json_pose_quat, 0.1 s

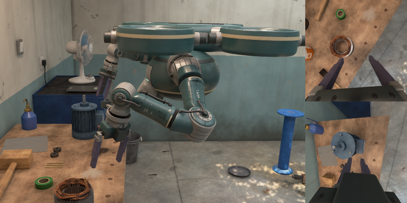R 349 -283 226, 30 -8 -95, -95 5 -31, 26. L 277 348 178, 23 -19 -95, -80 -59 -8, 80. Camera 201 1247 612, -6 -96 -26, -100 6 2
{"right": {"position": [0.349, -0.283, 0.226], "rotation": [0.084, -0.678, 0.718, -0.133], "gripper": 0.026}, "left": {"position": [0.277, 0.348, 0.178], "rotation": [0.031, 0.880, -0.450, 0.149], "gripper": 0.080}}

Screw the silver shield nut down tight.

{"right": {"position": [0.334, -0.279, 0.234], "rotation": [0.108, -0.672, 0.713, -0.169]}, "left": {"position": [0.278, 0.348, 0.179], "rotation": [0.030, 0.880, -0.450, 0.149]}}
